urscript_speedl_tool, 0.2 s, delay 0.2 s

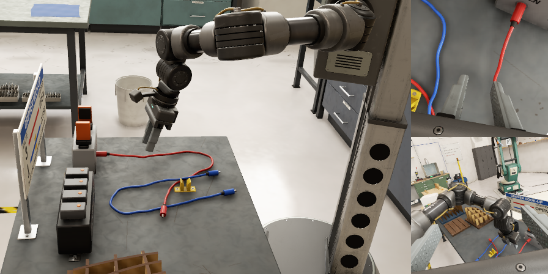R 174 235 1496, -43 7 -90, -90 -3 43, 110. L -101 682 1192, -28 96 -9, -31 0 95, 32. Camera 766, 4 48 88, 100 -8 0

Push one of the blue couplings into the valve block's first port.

speedl(in_tool([0.000, 0.000, 0.000, 0.00, 0.00, 0.00]), a=5) # right
rq_move(0) # right
speedl(in_tool([-0.223, -0.087, -0.036, 0.04, -0.14, -0.13]), a=5) # left
rq_move(181) # left
